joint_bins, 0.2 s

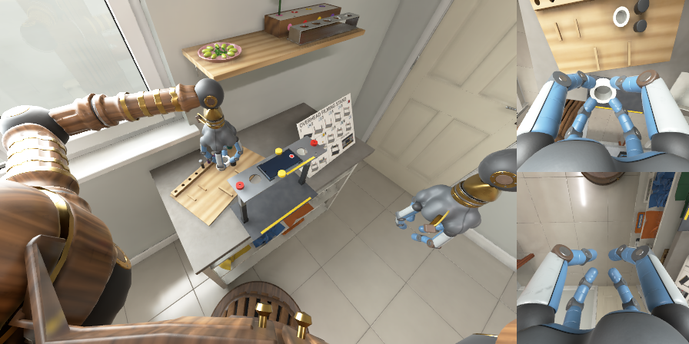R joints 91 84 -90 139 85 -95 47, 426 -409 249, 0 0 -100, 100 2 0, 38, tips 0 -29 179, 28 0 179, 0 29 178, -28 0 179. L joints 60 86 -91 123 85 -91 -104, 572 255 244, 1 0 -100, 97 23 1, 41, tips 0 31 176, 31 0 176, 0 -30 176, -30 0 176. Torso joints 435. Base. Camera 109 15 812, 60 13 -79, 21 -98 0

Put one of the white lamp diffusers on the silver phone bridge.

128 128 128 128 128 128 128 50 128 128 128 128 128 128 128 128 128 128 128 128 120 136 141 137 141 121 134 35 128 128 128 128 128 128 128 128 128 128 128 128 127 128 128 128
